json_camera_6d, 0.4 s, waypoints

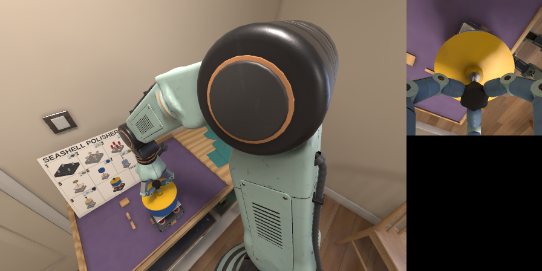R -171 185 561, 0 78 63, 65 48 -59, 26, tips 0 -21 131, 18 10 132, -18 10 131. Base. Camera 1571, 0 -77 -64
{"arm": {"position": [-0.171, 0.185, 0.561], "rotation": [0.760, -0.411, 0.504, 0.650, 0.478, -0.591], "gripper": 0.026, "thumb": [0.000, -0.021, 0.131], "index": [0.018, 0.010, 0.132], "middle": [-0.018, 0.010, 0.131]}, "base": [0.000, 0.000, 0.000]}

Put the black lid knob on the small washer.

{"arm": {"position": [-0.171, 0.193, 0.567], "rotation": [0.761, -0.410, 0.503, 0.649, 0.479, -0.591], "gripper": 0.011, "thumb": [0.000, -0.015, 0.128], "index": [0.009, 0.005, 0.126], "middle": [-0.009, 0.005, 0.126]}, "base": [0.000, 0.000, 0.000]}
